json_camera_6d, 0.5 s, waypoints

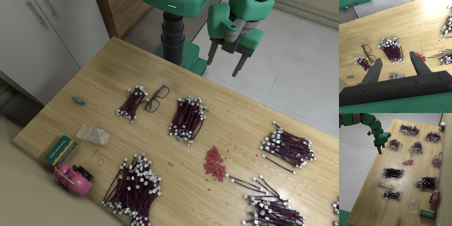R 153 -135 543, -9 55 83, 85 47 -22, 69. Camera 651, 0 -43 -90
{"arm": {"position": [0.153, -0.135, 0.543], "rotation": [0.513, -0.688, 0.513, 0.853, 0.475, -0.216], "gripper": 0.069}}

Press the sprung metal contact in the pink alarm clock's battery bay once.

{"arm": {"position": [0.041, -0.071, 0.543], "rotation": [0.509, -0.584, 0.632, 0.842, 0.489, -0.226], "gripper": 0.053}}
